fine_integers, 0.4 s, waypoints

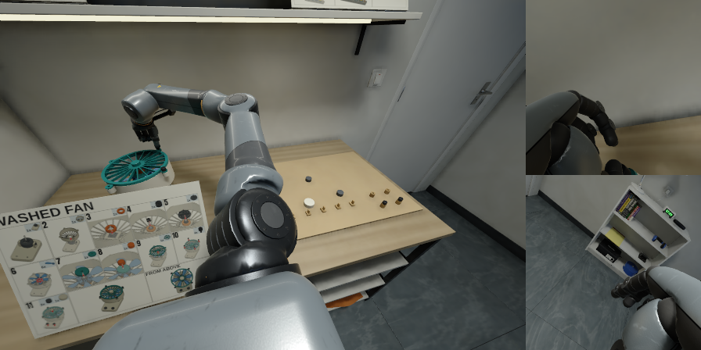R 436 -269 267, -1 0 -100, 100 1 -1, 96, tips 17 -13 122, 29 106 123, 6 107 125, -18 107 121. L -207 808 189, -3 5 -100, 53 -85 -6, 6, tips 18 -30 106, 25 -63 108, 6 -44 71, -13 -40 65. Base. Head 76 40. Camera 72 81 552, 19 75 -64, 97 -24 0
43627,-26870,26658,-22129,-22249,64,9600,1690,-1273,12193,2906,10599,12349,560,10702,12461,-1797,10682,12107,-20663,80767,18863,-29630,-8534,186,641,1815,-3047,10590,2539,-6255,10831,560,-4421,7149,-1313,-4002,6469,0,0,0,13272,6905

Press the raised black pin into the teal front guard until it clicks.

43551,-26758,26694,-22138,-22256,73,9600,1682,-1267,12195,2905,10593,12351,560,10697,12462,-1797,10676,12109,-20600,80861,16643,-29654,-8505,176,819,1736,-2895,10793,2536,-6328,10927,560,-4388,7336,-1340,-4008,6498,7,0,-6,13269,6905
